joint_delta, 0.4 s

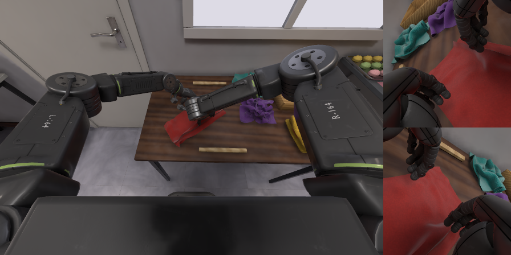R joints 95 13 -124 103 57 -80 134, 500 -57 812, 0 0 -100, 83 -56 0, 60, tips 13 3 104, 18 75 105, 3 76 105, -11 76 102, -23 77 91. L joints 84 21 -109 70 111 -35 -31, 589 15 812, 0 1 -100, -38 93 1, 60, tips 13 -3 104, 18 -75 105, 3 -76 105, -11 -76 102, -23 -76 91. Torso joints 677. Base. Head 0 58. Camera 124 0 1333, 53 0 -85, 0 -100 0

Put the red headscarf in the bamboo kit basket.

R486476457474486535522501t500500500i500500500m500500500r500500500l500500500 L456478512452507514454501t500500500i500500500m500500500r500500500l500500500 T504 E500500
